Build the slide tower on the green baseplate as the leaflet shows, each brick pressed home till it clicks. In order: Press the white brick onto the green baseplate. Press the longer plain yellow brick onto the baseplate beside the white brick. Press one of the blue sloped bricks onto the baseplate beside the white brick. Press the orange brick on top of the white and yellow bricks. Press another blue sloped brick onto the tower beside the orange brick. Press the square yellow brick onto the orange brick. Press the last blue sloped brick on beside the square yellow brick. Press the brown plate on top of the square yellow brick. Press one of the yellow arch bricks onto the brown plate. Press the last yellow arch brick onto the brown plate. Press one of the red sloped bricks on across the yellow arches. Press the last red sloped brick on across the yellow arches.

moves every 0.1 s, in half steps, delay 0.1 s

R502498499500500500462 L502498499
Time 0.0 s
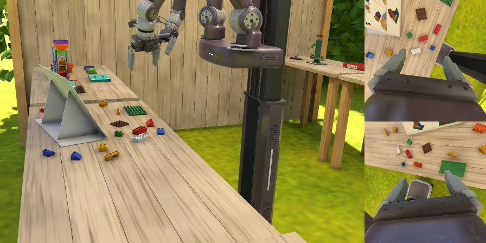C517 R473563721465581453434514574094e511450738 L463562625488592538586490551094e513458616

R497502490 L512498491500496500500
R488510478501500502500 L524498475500490500500
R477518461499498504500 L539498454500480500500
R466524443500496506500 L555498435500472500500
R459528432500496506500 L565500425500468500500
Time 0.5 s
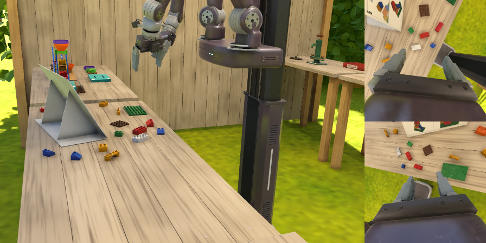C517 R469566715465581453433513573056e508452736 L468562619485592536580490559094e516456614

R456530429500496506500 L570500421500468500500
R456532427500498508500 L572500421499466498500
R454532428500498508500 L570498421499466498500
R454532428498496509500 L569498419498466499500
R454532428498496509500 L569500419498466499500
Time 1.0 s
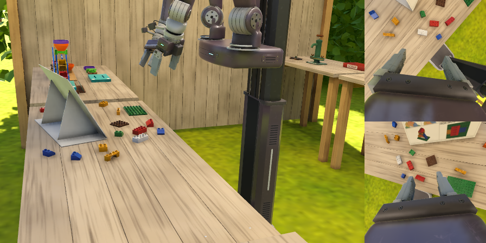C517 R457575697462579452430510571056e498461725 L486562598474592531559490580094e529452605

R454532428498496509500 L572500421499466498500
R454532428 L572500421499466498500
R454532428500498506500 L571500419499466498500
R454532428498496509500 L571500419499466498500
R454532428498496509500 L571500419498466499500
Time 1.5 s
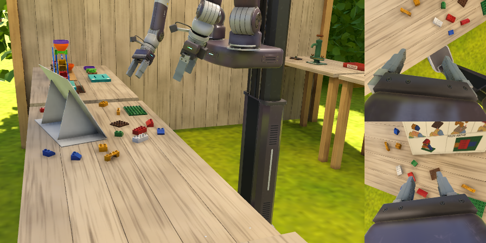C517 R446583679460577450428507569056e490473713 L502562579467592522534490593094e541451597

R452532428498496509500 L569500419498466499500
R452532428498496509500 L571498419499466498500
R454532428498496507500 L572498421499466498500
R455530431498496507500 L570500421499466498500
R458528437500498506500 L567500424498468499500
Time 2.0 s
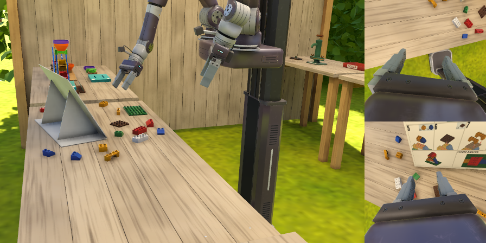C517 R432593658457573447425503566056e483486701 L522562556461592510501489599094e552453589

R465524447500498506500 L558498437498472499500
R473516462 L545498453499478498500
R484508479499498504500 L528498472499488498500
L512498491
hold
